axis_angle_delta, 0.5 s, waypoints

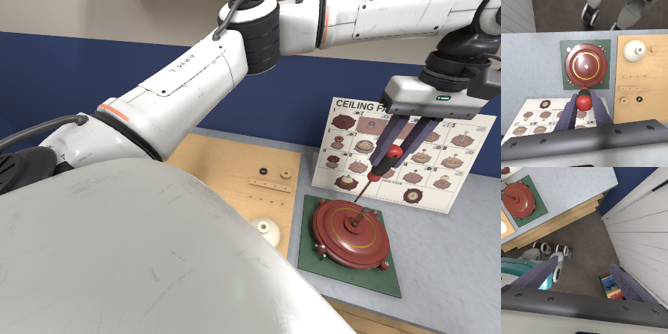R 272 -379 430, 0 0 -100, 0 -100 0, 128. L 539 90 247, 0 0 -100, -65 76 0, 31. Base. Head 49 46. Camera 123 61 528, 45 53 -72, 76 -65 0

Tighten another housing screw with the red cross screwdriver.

right position: 0.0 0.0 0.1; rotation: 0.97 -0.26 0.00 0.1
left position: 2.8 -4.2 -0.8; rotation: 0.00 -0.02 1.00 19.7; gripper: 0.0
base: -0.1 0.0 0.0
head: -0.1 0.0
